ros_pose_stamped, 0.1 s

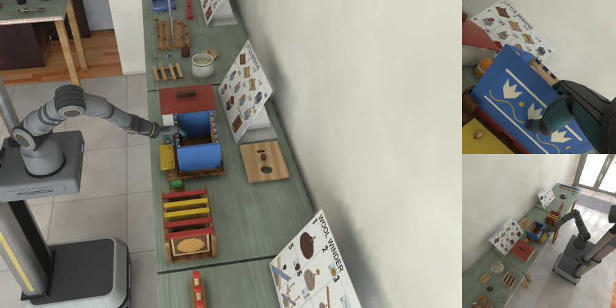R 560 88 113, 34 10 -93, 94 3 35, 30, tips 12 15 104, 17 59 105, 2 58 105. Base. Camera 552 -1316 1350, 12 72 -69, 99 -16 0
pose: {position: {x: 0.5601, y: 0.0877, z: 0.1129}, orientation: {x: 0.678, y: 0.712, z: 0.156, w: 0.091}}
gripper: {position: 0.0304}
thumb: {thumb_x: 0.0122, thumb_y: 0.0154, thumb_z: 0.1042}
index: {index_x: 0.0173, index_y: 0.0587, index_z: 0.1049}
middle: {middle_x: 0.0021, middle_y: 0.0582, middle_z: 0.1045}
base: {forward: 0.0000, left: 0.0000, turn_left: 0.000}

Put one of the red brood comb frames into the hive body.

pose: {position: {x: 0.5601, y: 0.0882, z: 0.1136}, orientation: {x: 0.678, y: 0.712, z: 0.157, w: 0.092}}
gripper: {position: 0.0317}
thumb: {thumb_x: 0.0122, thumb_y: 0.0174, thumb_z: 0.1042}
index: {index_x: 0.0173, index_y: 0.0614, index_z: 0.1049}
middle: {middle_x: 0.0031, middle_y: 0.0612, middle_z: 0.1045}
